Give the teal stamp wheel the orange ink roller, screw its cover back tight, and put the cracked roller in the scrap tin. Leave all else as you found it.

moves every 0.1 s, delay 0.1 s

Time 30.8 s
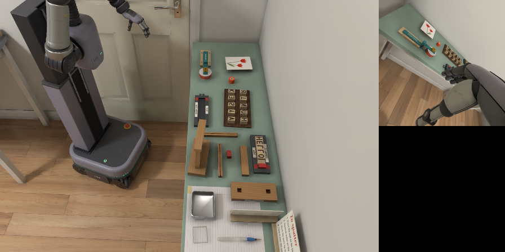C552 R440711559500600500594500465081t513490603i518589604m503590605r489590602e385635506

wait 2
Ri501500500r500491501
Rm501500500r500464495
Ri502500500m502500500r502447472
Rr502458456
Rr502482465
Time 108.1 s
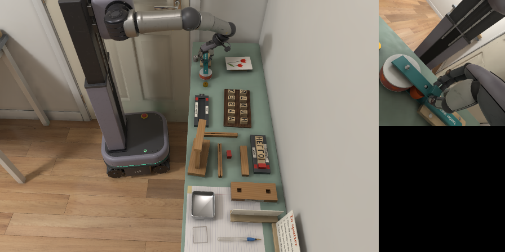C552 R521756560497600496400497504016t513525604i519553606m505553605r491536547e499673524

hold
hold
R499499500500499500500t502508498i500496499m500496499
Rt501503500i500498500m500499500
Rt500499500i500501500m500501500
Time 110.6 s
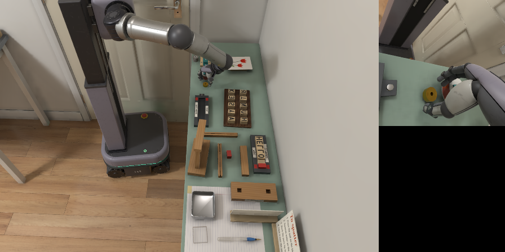C552 R520760525500600500432500574046t513510605i520569605m506569606r492533555e491666485

R500509501t500505500i500495500
R500512501i500495500m500494499
R500511501t500505500i500495500m500494500
R499507501t500505500i500495500m500495500
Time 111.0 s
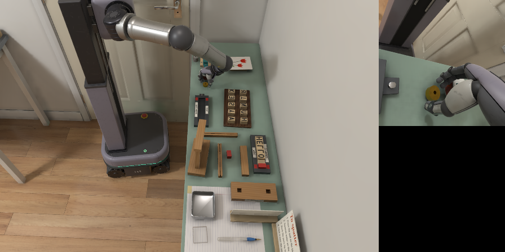C552 R520763525500600500432500574036t513514605i520564605m506563605r492533555e492667485

Rt500505500i500496500m500495500
Rt500505500i500496500m500495500
Rt500505500i500496500m500495500
Rt500506500i500496500m500495500
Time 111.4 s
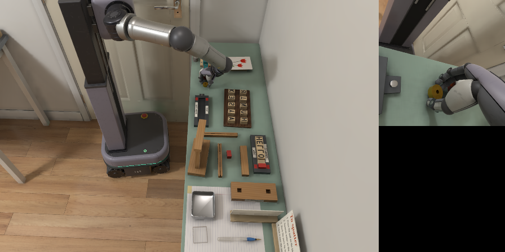C552 R520764526500600500432500574023t513521605i520558605m505556605r492533555e492669486

Rt500501500i500496500m500499500
R499496501i500495500
R499489501t500506499i500499500m500497499
R500477501t501513497i500498499m500494498r500501499
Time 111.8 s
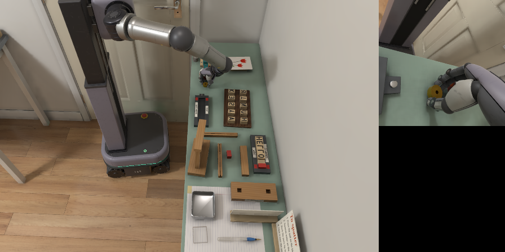C552 R520764526500600500432500574021t513521605i520555606m506555606r492533555e492668486

R500464501t501515496i500497499r500500497
R499458506500490500500t501512497
R499461514500472500500t501512497i499494499m499493498r500500498
R500471522500453500500i499493498m499492497r500500498
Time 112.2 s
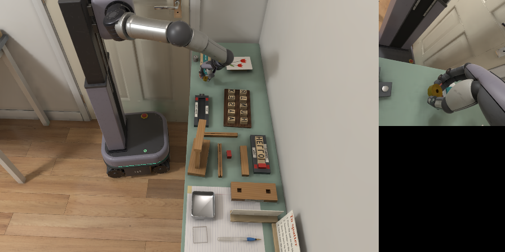C552 R520751527500600500425500566019t513523605i520556606m506555606r492534552e491660486

R501484529500439500500t501514496r500500498
R501493532499433500500t501516496i499492498m500492497r500500498
R501498533499431500500t501516495r500500498
R500499530500439500500r500500498
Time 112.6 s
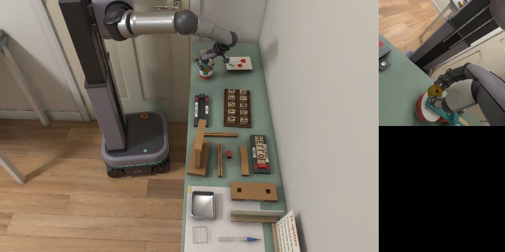C552 R520747535500600500400500508018t513524605i520555606m505554606r492534550e496660499

R500499524500452501500r500501498
R499499515500468500500
hold
R499499503r499501499
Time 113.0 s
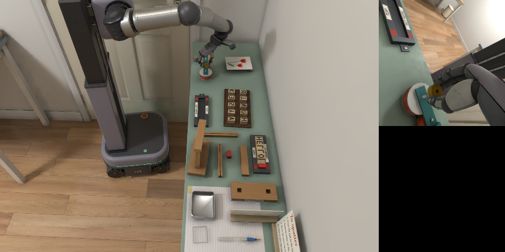C552 R521747543500600500412500453018t513524605i520556606m505554606r492535548e498661515

R499500501500499500500
hold
hold
R499502501
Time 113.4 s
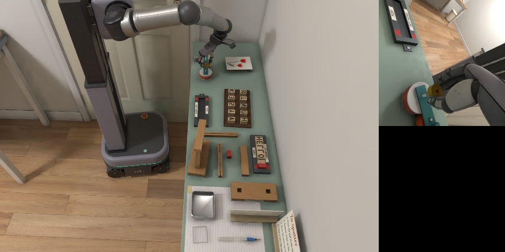C552 R521748543500600500412500452018t513524605i520556606m505554606r491536547e498661515

R498506501
R498511501
R499513501
R499512501
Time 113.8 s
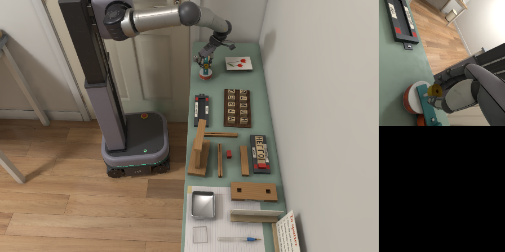C552 R520751543500600500412500453018t513524605i520556606m505554606r491536547e498663516

R499509501
R499505501
R499503501
hold
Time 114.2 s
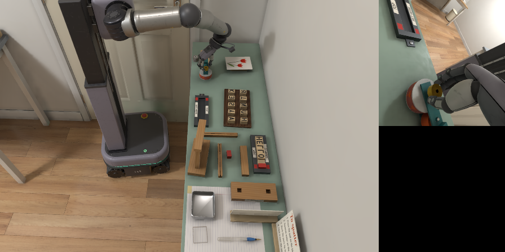C552 R520753543500600500412500453018t513524605i520556606m505554606r491536547e499664517

hold
hold
R499500500t501515496i498491497r500501500
R499501500
R499502500
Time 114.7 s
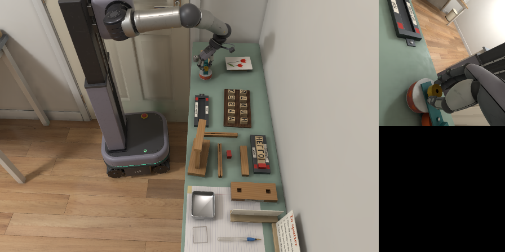C552 R520754543500600500412500453018t513523605i520555605m505554606r491536547e499665517

R499502500500502500500
R500501501500509500500
R500499501500521500500
R499499501500539500500e501508479
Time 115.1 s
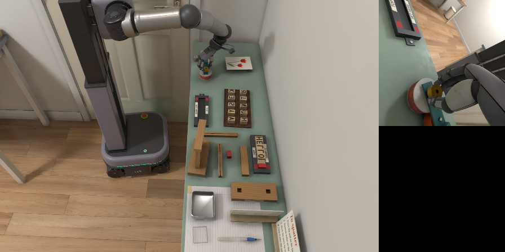C552 R520754543500600500410500457018t513523605i520555605m505553605r491537547e499665517

R499499500500554500500
R499499500500565500500
R499499500499569500500
R499499500499571500500
